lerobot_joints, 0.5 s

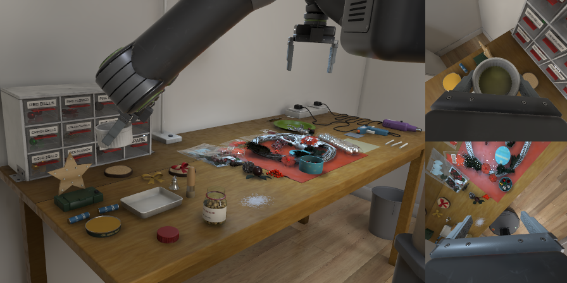R joints 64 -22 56 -3 -116 30, 594 80 345, 0 0 -100, 0 -100 0, 110. L joints -5 47 98 11 -95 -83, 359 609 170, -3 59 -81, 100 7 1, 89. Torso joints 841. Camera -552 352 440, 96 0 -29, 2 -100 6
{"right_j1.pos": 63.8, "right_j2.pos": -21.6, "right_j3.pos": 55.6, "right_j4.pos": -3.2, "right_j5.pos": -116.1, "right_j6.pos": 30.4, "right_grip.pos": 100, "left_j1.pos": -5.2, "left_j2.pos": 47.1, "left_j3.pos": 98.0, "left_j4.pos": 10.7, "left_j5.pos": -94.7, "left_j6.pos": -82.5, "left_grip.pos": 81, "t1.pos": 841.1}

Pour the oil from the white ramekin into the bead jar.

{"right_j1.pos": 63.9, "right_j2.pos": -21.6, "right_j3.pos": 55.5, "right_j4.pos": -3.2, "right_j5.pos": -115.9, "right_j6.pos": 30.5, "right_grip.pos": 100, "left_j1.pos": -18.2, "left_j2.pos": 44.3, "left_j3.pos": 116.7, "left_j4.pos": 11.1, "left_j5.pos": -88.2, "left_j6.pos": -91.0, "left_grip.pos": 72, "t1.pos": 841.1}
